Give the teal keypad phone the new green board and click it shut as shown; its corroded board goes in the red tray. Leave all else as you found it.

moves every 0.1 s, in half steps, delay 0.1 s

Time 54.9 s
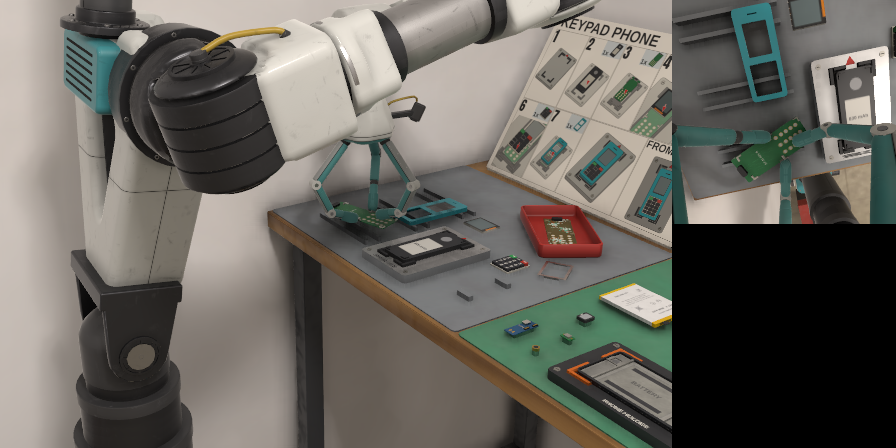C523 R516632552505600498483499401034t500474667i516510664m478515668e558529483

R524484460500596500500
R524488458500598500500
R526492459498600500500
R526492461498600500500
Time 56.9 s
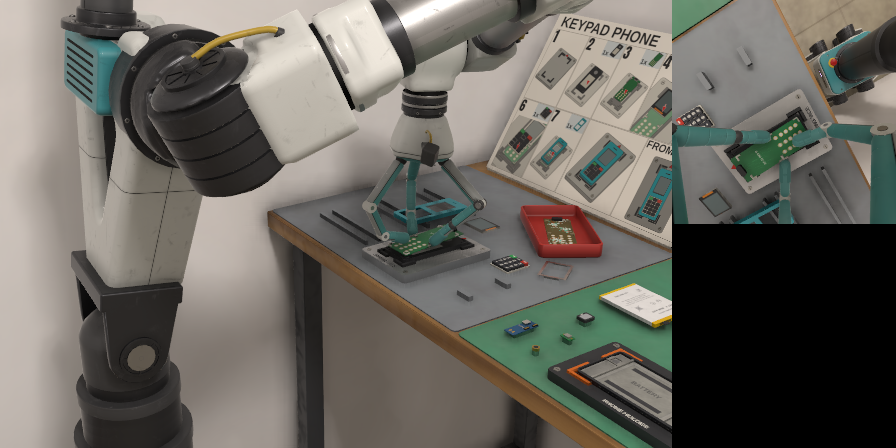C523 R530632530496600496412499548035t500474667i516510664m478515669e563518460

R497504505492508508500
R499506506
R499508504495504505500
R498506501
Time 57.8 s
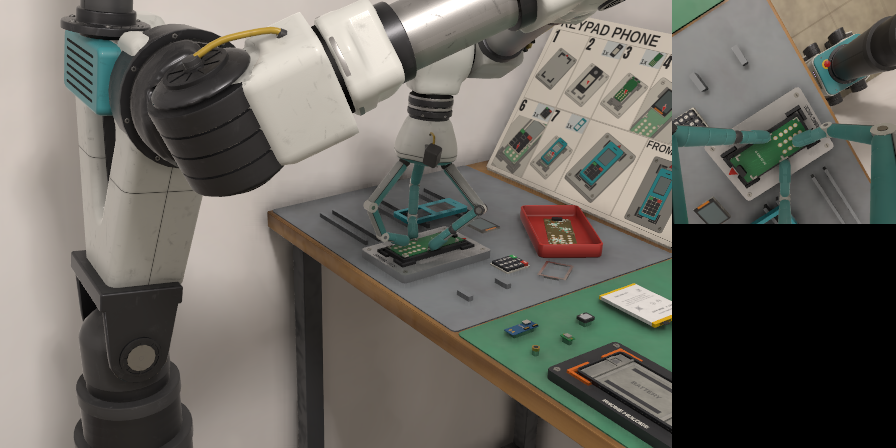C523 R530634530492599493414497551035t500474667i516510664m478514668e564521461

Rt500499500m499500500
Rt500499500i501501500m499501500
Rt500498500i502501500m498501500
Rt500497500i507504501m498501500
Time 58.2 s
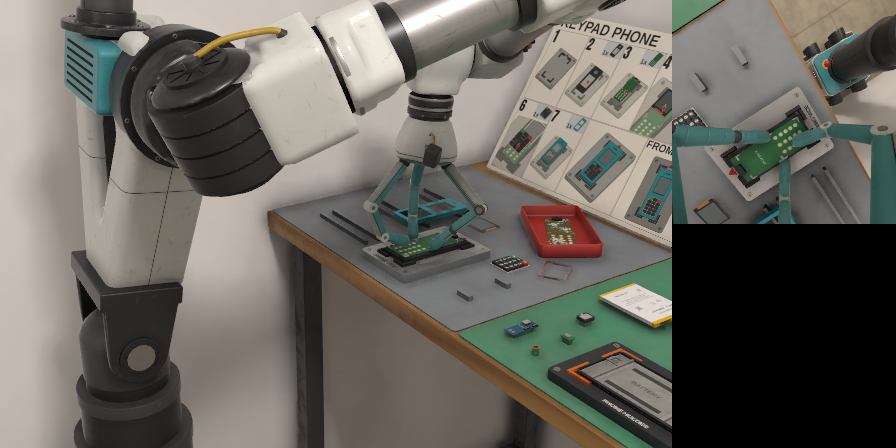C523 R530634530492599493414497551035t500473667i516510664m477514668e564521461

Rt500499500i507504502
Ri506503502m499499499
R498496500t500500501
R498488500i502501501
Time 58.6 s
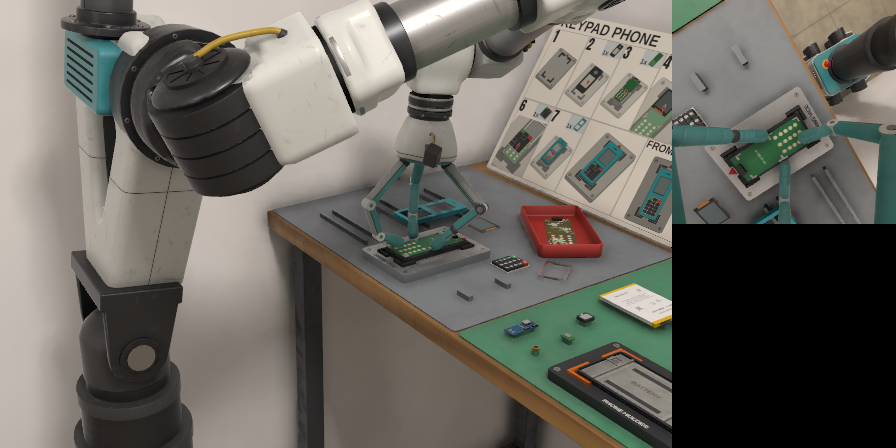C523 R530634530492599493414497551044t500471667i523514666m475515668e564521461

R498480501500498500500
R504474509500486498500
R514472520500472498500
R529478534503450497500e497502514
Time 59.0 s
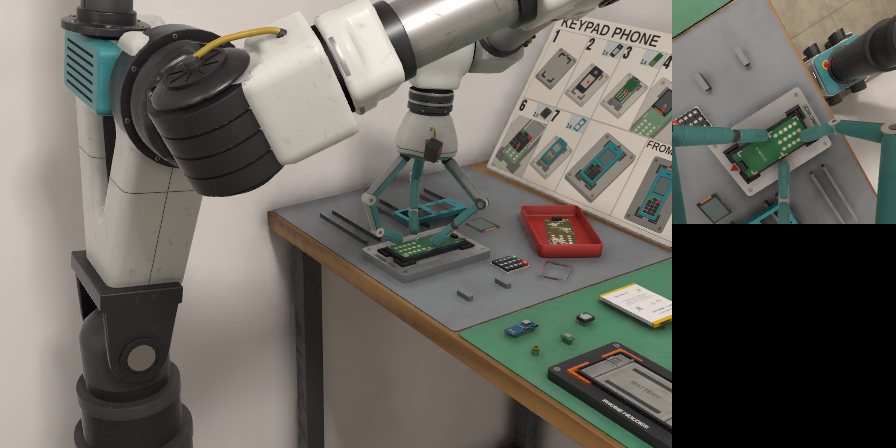C523 R530632530492599493413497550045t500471668i525515667m475514668e564520461

R542484547503434497500
R551490555505420495500
R556496560505410495500
R558500561505404495500
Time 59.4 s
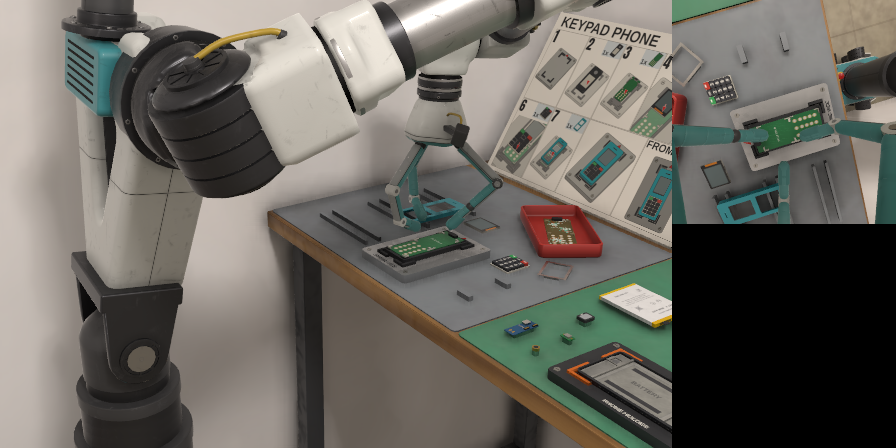C523 R537629537496600492402497520045t500471668i525515667m475514668e563521464

R558502561507402496500
R558504561507402496500
R558506559509402498500
R560512559509404498500e507542516
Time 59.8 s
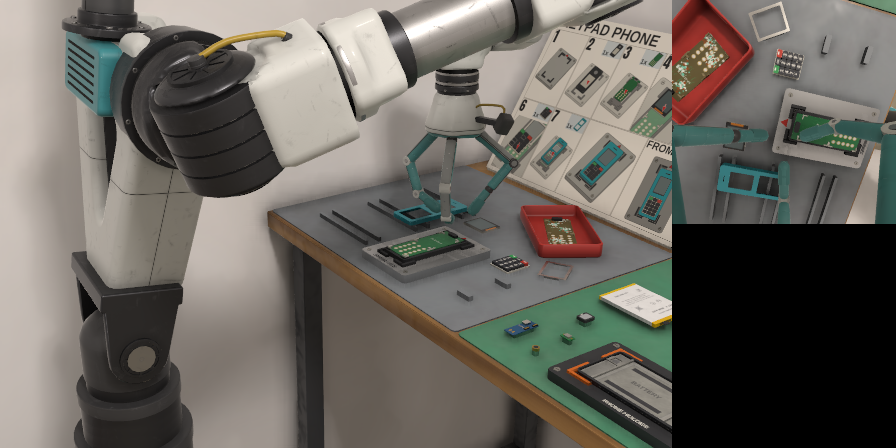C523 R546629546501600495405499468045t500471668i525515667m475514668e564527468

R557518556508406500500e507546516
R548526548506418499500e505544515
R536532537506430499500e507548514
R525534524504448499500e506540508
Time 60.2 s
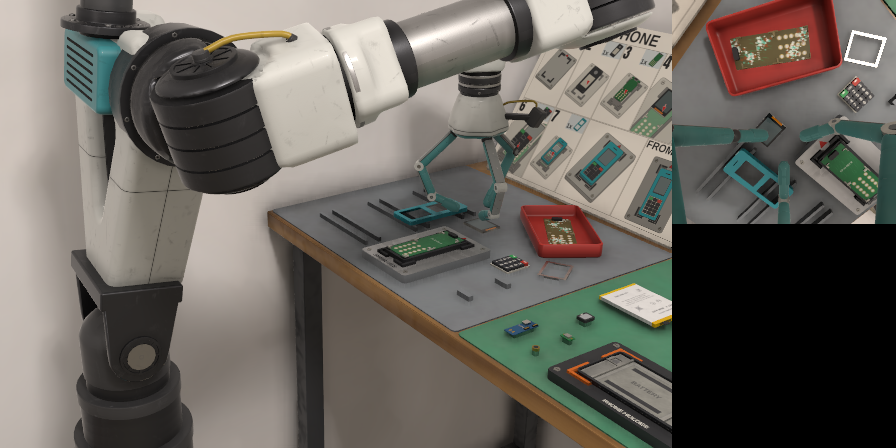C523 R555631554502600499429501430045t500471668i525515667m475514668e565533471

R513528513504464499500e505530503
R505516505
R500506502502490500500
hold
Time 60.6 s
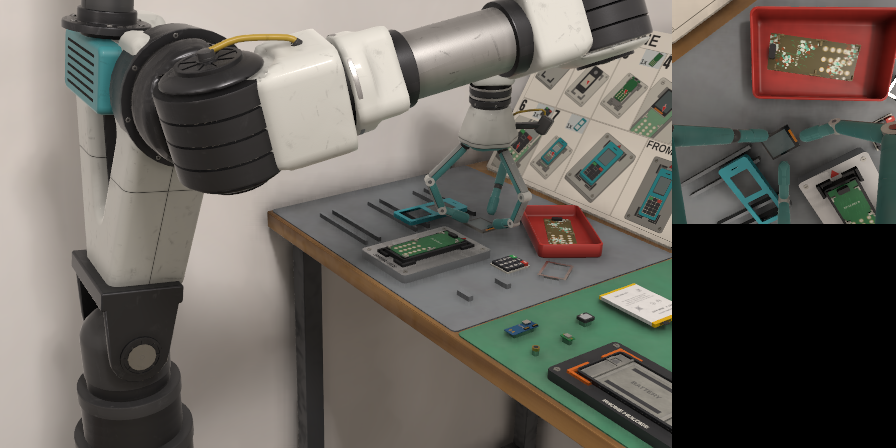C523 R559637558502600502452503412045t500471668i525515667m475514668e566538472

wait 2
R498498501
hold
R498502501
R498506501
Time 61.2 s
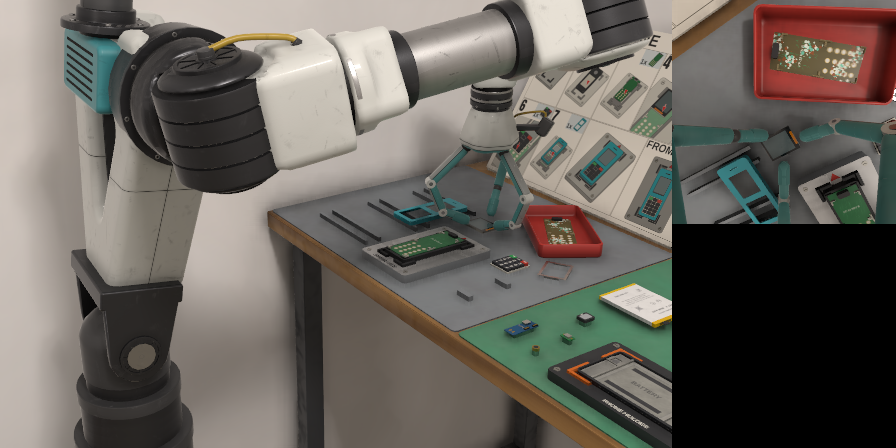C523 R559637559501600503454503411045t500471668i525515667m475514668e566539471

R498508501
R498510500
R498508500
hold
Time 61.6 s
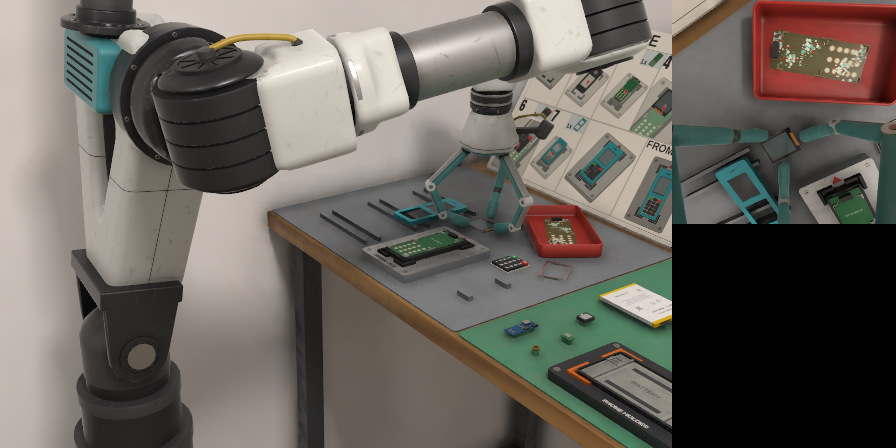C523 R559639559501600503454503411045t500471668i525515667m475514668e566539472

hold
hold
Rt500503499i498499500m502499500
Rt500509499i493496500m507496500
Rt500512500i490494500m510494500
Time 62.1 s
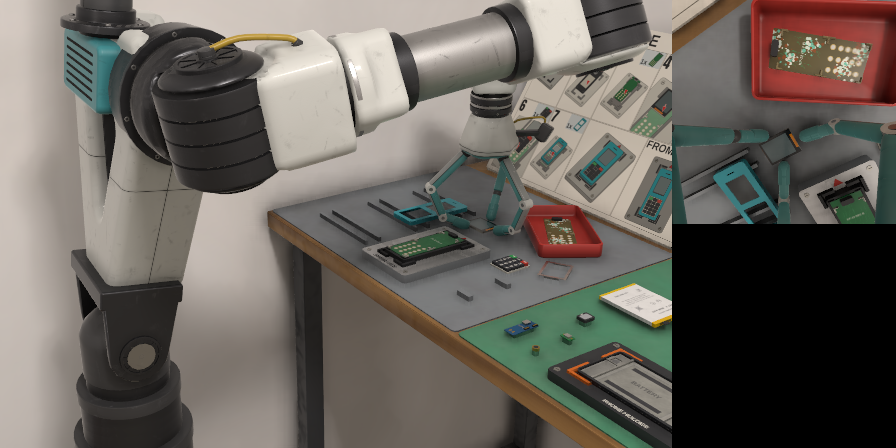C523 R559639559501600503454503411042t500473667i524514667m476514667e566540472

Rt500511500i490494500m510494500
Rt500501498i501500499m503497498
Rt500504495i498498496m506495494
Rt500507494i494497495m509493493
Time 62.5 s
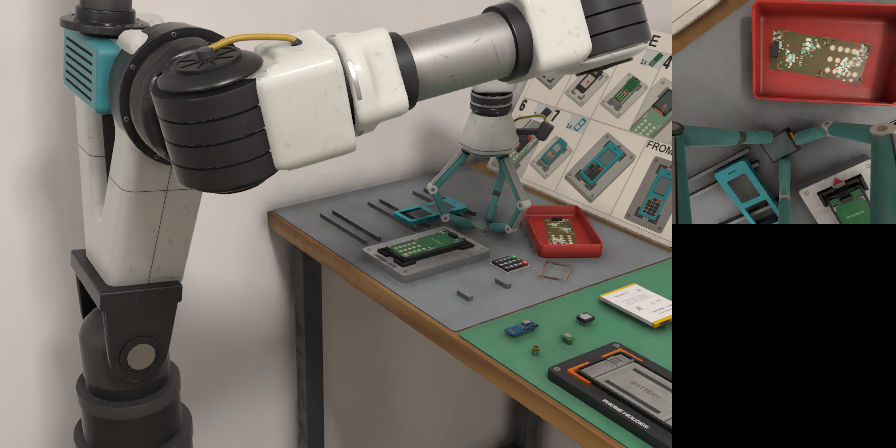C523 R559639559501600503453503412033t500477668i519510667m479513669e566540472

hold
Rt500506497i496498498m507494496
Rt500505498i497499499m506494497
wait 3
R498494501
R498488501
R496480501500502498500
R495472497500514498500
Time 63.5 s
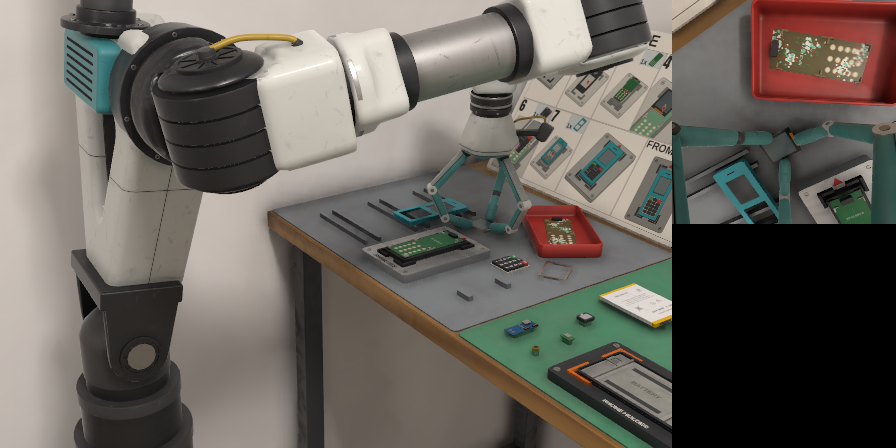C523 R559639559501600503454503411033t500477667i518511666m479513668e566540472

R490466491500528500500
R481462483500548500500
R472462473500564500500
R462466460500578500500
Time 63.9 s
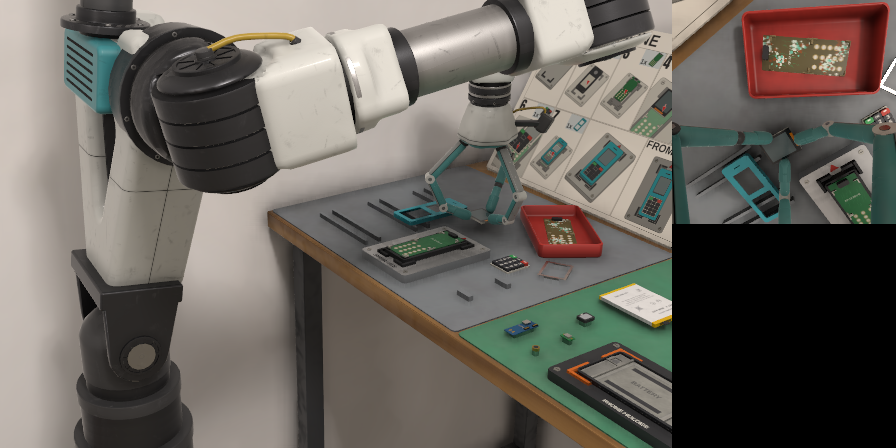C523 R558635558502600503443503418033t500477667i518511666m479513668e566536470

R454474452500588502500t500506497m507492495e498456473
R451482447500594502500t500507497i496499499
R449488447498596501500i495498499m508491495
R449492445498598500500
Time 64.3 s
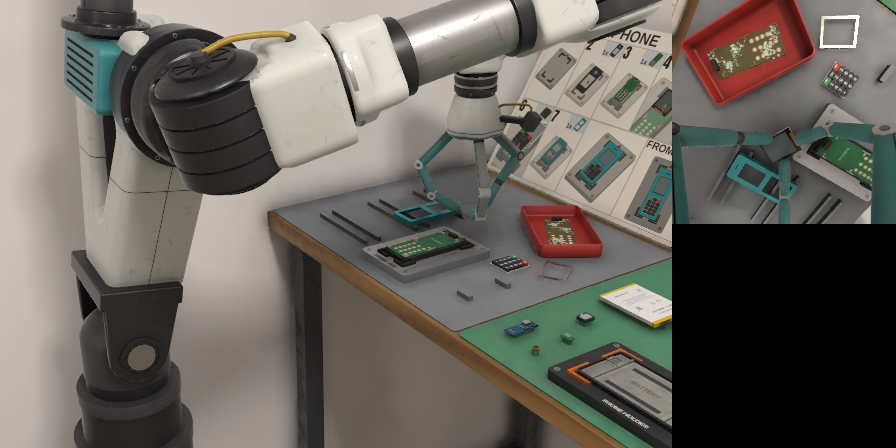C523 R553630552503600502416504445033t500477667i518511666m479513667e565529466

R447494444500598500500
R449498445500594500500
R451500447500590502500
R456504453500580502500
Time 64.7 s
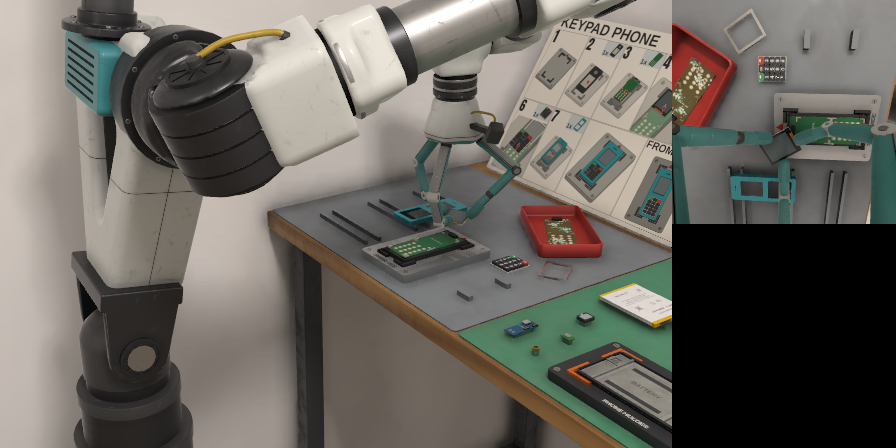C523 R545629542504600501400504501033t500477667i518511667m478513667e564522462

R462508460500568502500
R472512473500550500500
R482514481498534500500
R490510491498520500500t500506497i497499499m507492495
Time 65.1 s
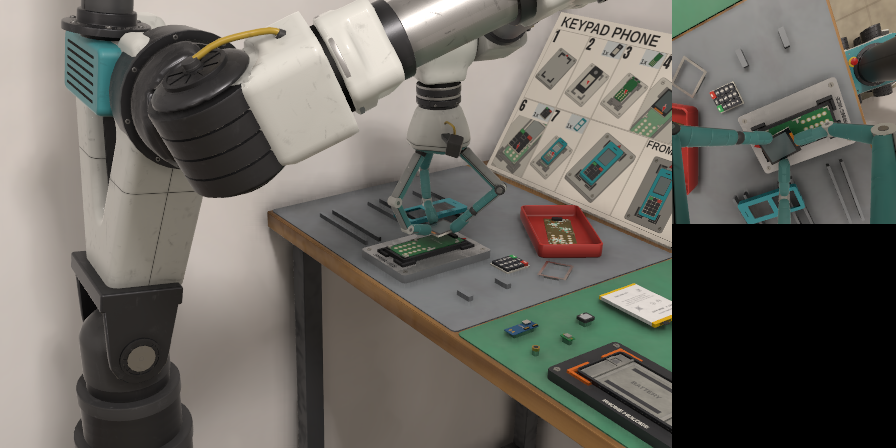C523 R539631535503600500408503539033t500477667i518511667m478513667e563519460

Rt500505498i499500500m506493496
hold
hold
hold
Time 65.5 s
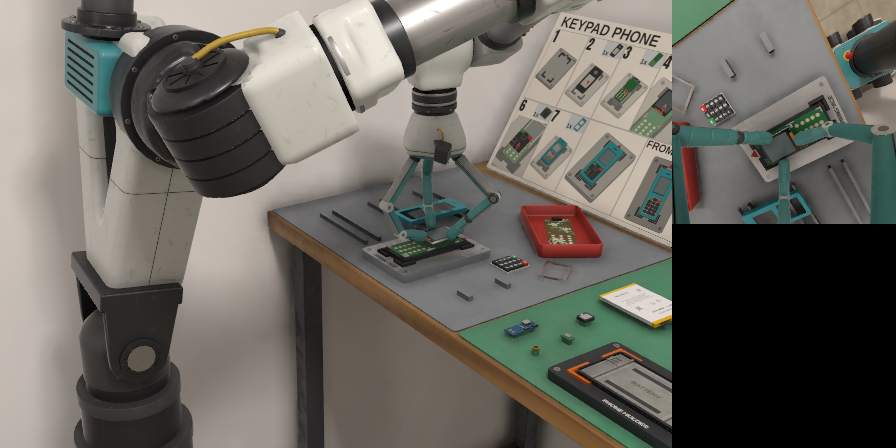C523 R538632534503600499412503547033t500476667i518511667m479513667e563519461

R497502503498500501500e499500506
R497506503495500503500e497502514
R497508503t500506497i498499499m507492496e499506512
R498508501496500501500t500507497e502510509
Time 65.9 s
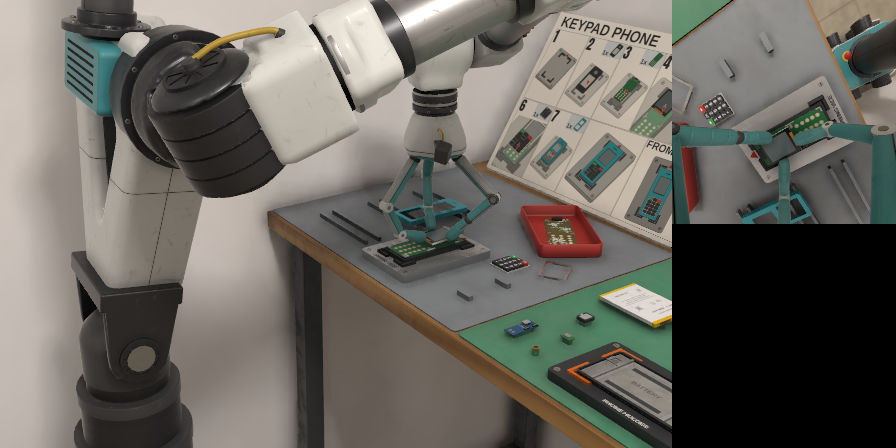C523 R538633534502600498412503547033t500476667i518511667m479513667e563519462

R498506501e503508503
Rm507492495e504510501
Ri498498499
hold
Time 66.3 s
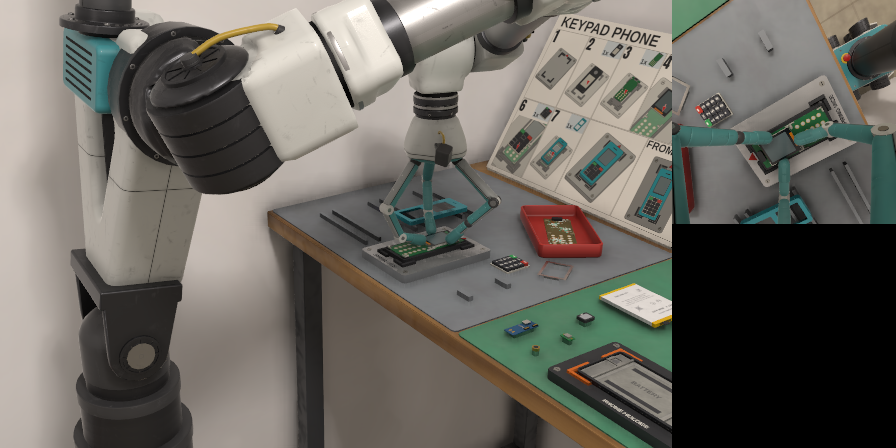C523 R537634534502600496412503547033t500476667i518511667m479513667e563520463

hold
hold
Rt500503498i499499499m504496498
Rt500500499i499500500m500500501
Rt500499500i501501500m499500500
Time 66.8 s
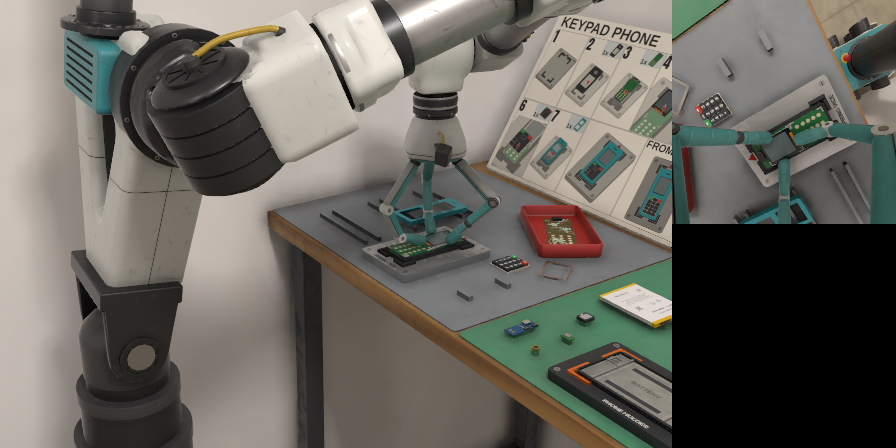C523 R537634534502600496412504547033t500476667i518511667m479513667e563520463

Rt500498500i502501500m498501500
Rt500497500i503501500m497502499
Rt500497500i505502500m498501500
hold
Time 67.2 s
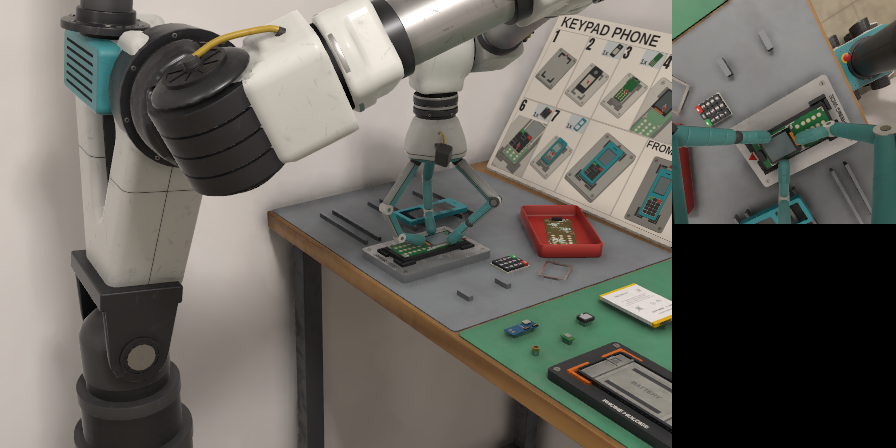C523 R538634534502600496412504547036t500475667i519512667m477513667e563520463

Rt500499501
hold
hold
R496490499t500498500i502501500m498501500
R500480500
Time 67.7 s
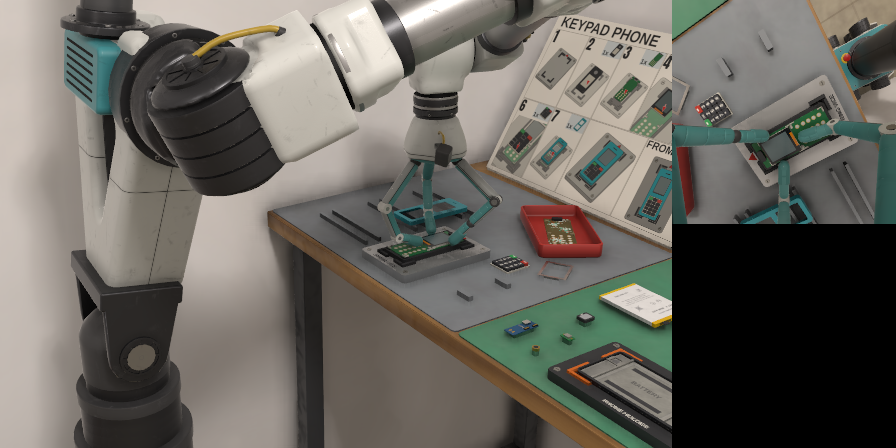C523 R537634534502600496412504547043t500472668i524514667m476514667e563520463

R514472493500494498500
R534470485500486498500
R562478473502476499500
R589486463502466500500
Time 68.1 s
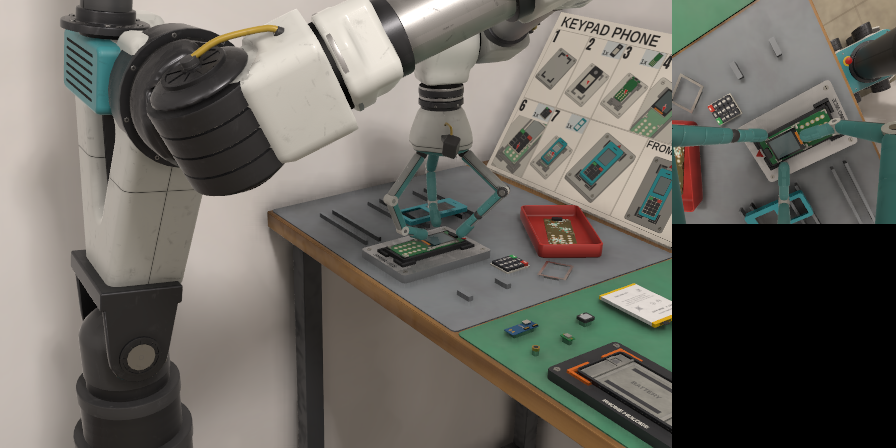C523 R539631533502600496411504545047t500470668i525515667m474515667e563518461

R607496455502458500500
R619502450502452500500
R621508448500452498500
R619514450500452498500
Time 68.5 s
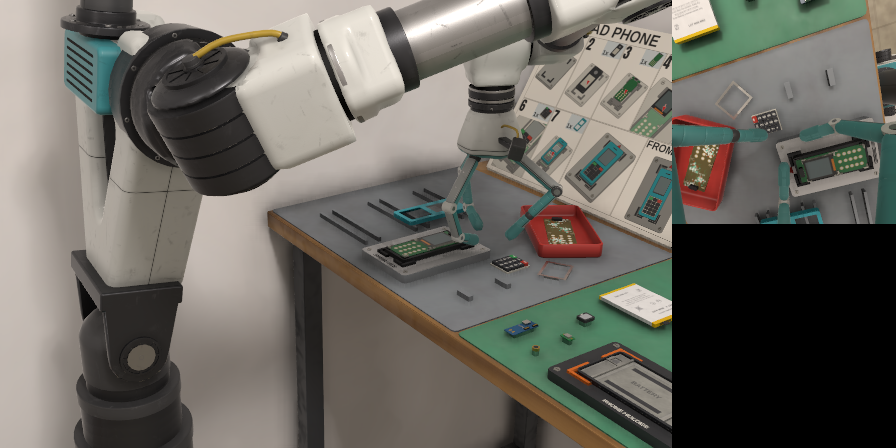C523 R557630526502600498403503523047t500470668i525515667m474515667e567522448

R605522455500458498500e514534442
R585530462500464500500
R557534475500474500500
R532530487500482498500
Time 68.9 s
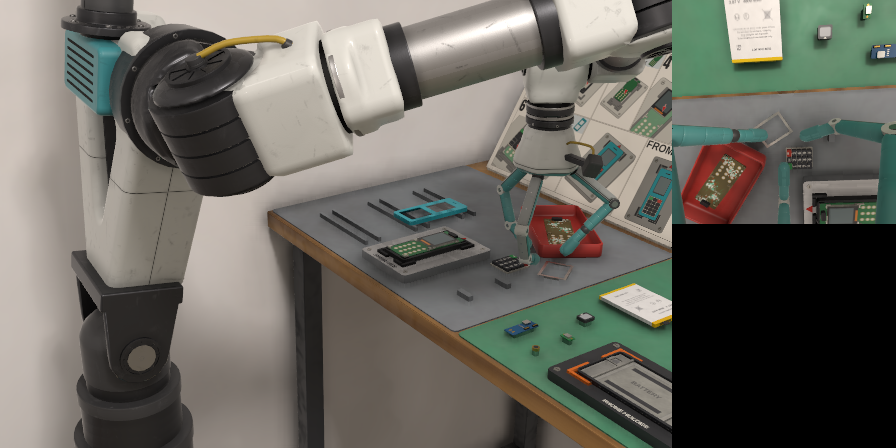C523 R574634519502600499400502500047t500470668i525515667m474515667e569527438

R514520495
R502510499500496498500
R500502500
hold
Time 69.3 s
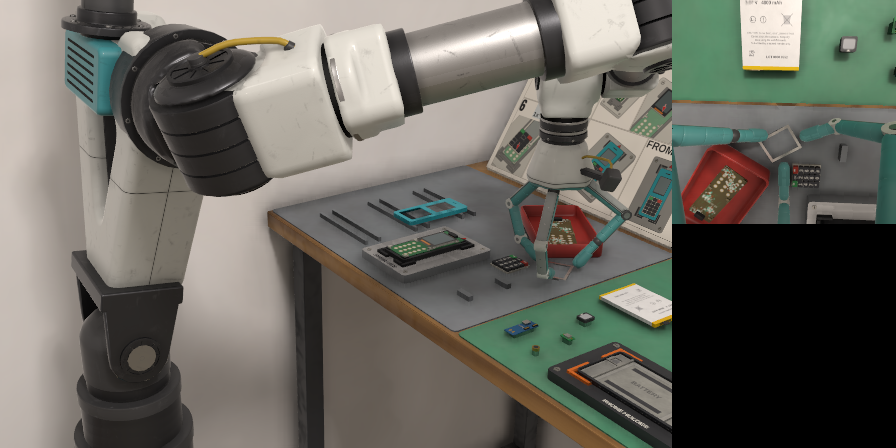C523 R577637518503600500400503494047t500470668i525515667m474515667e570530436

hold
R498500501
R498504501
R498508501
R498510501
R496508499
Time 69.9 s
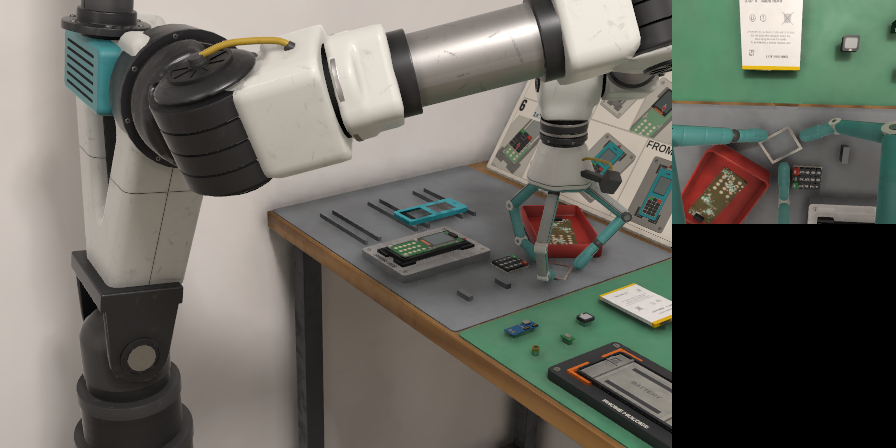C523 R577638518503600500400503495047t500470668i525515667m474515667e570531436

R496506499
hold
hold
hold
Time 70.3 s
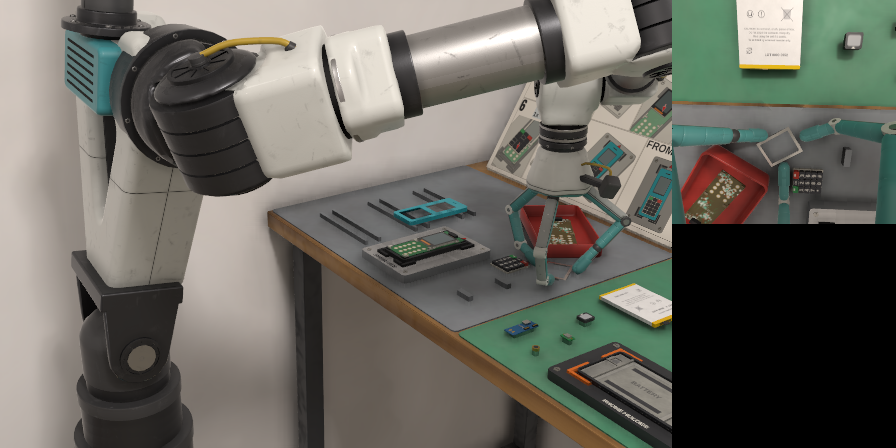C523 R577639518503600500400503495047t500470668i525515667m474515667e570531436

Rt500506500i496497501m505498501
Rt500511500i491495501m509495501
Rt500512500i490494500m510494500
Rt500501500i498499500m501499500
Rt500503497i498499498m504496497
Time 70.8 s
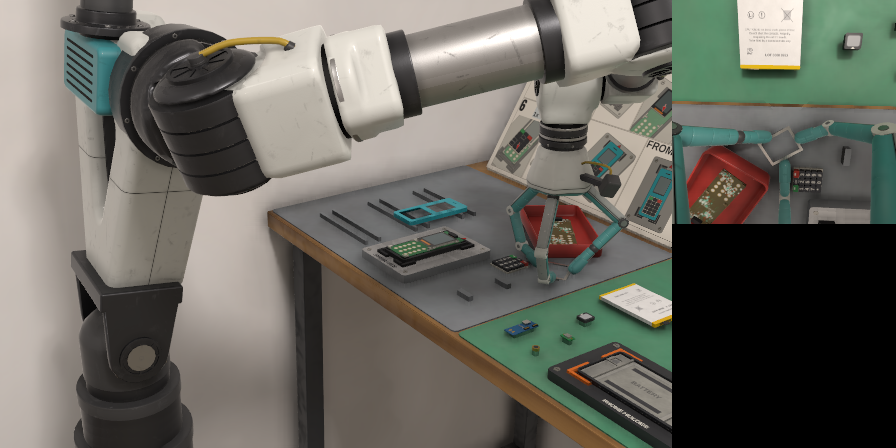C523 R577639518503600500400503495036t500476669i519511668m477514669e570531436

Rt500507495i495497496m508494494
Rt500509495i493497496m510493494
R498500501t500508496i494497497m510493495
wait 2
R498496501
R498494501
R498488501
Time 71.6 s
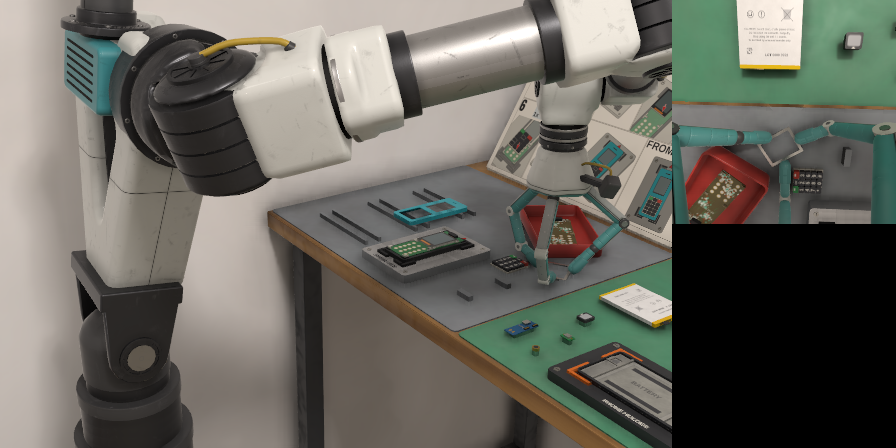C523 R577639518503600500400503495036t500476667i519511667m477515667e570531436

R498482501t500505498i497498499m506493497
R496480499
R494478501m506493496
R484472507500506500500t500506497i497499499
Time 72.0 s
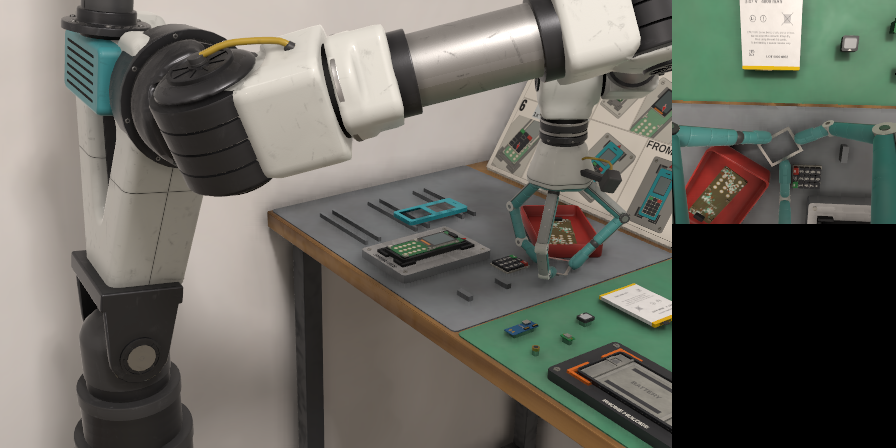C523 R577637518503600500400503494036t500475667i519511667m477514668e570531436

R468464513500514500500
R439462525500524500500
R414468535500534500500
R391476544500542500500e487466555
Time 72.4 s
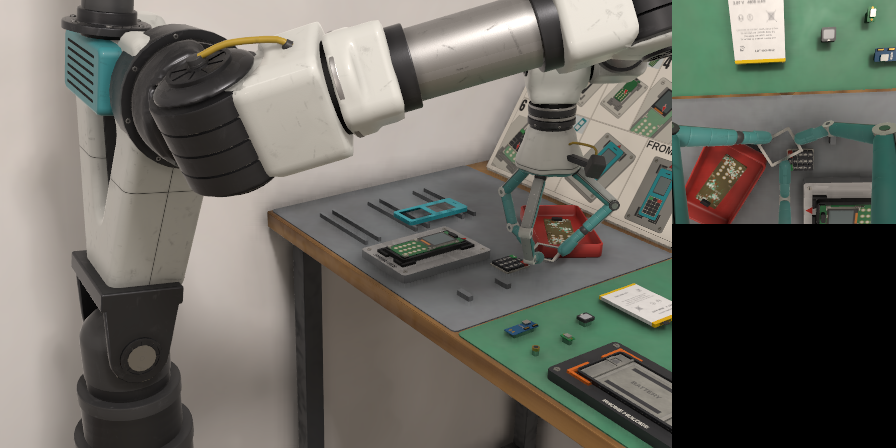C523 R571632520503600500400503503036t500476667i519511667m477514667e569528437

R380482548500548500500e484466566
R375488549500548500500i496498499m507492496e480466577
R378492547500548500500t500507496i495498498m508491495e477468579
R389498542500542502500t500508496i494497498m509491495
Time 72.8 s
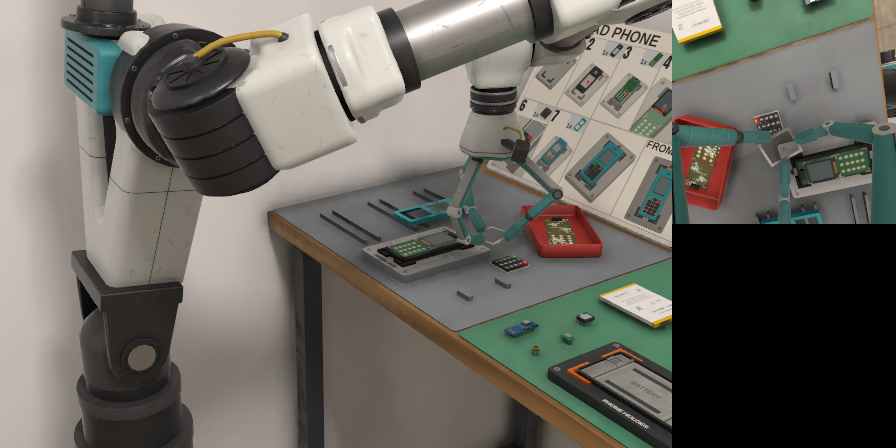C523 R553630528503600499404503527036t500475667i519511667m477514667e567522447

R405504537500536502500
R430510527500526502500i495497498
R455514518500516500500t500507497i496498498m508492495
R475512509t500506498i498499499m506493496
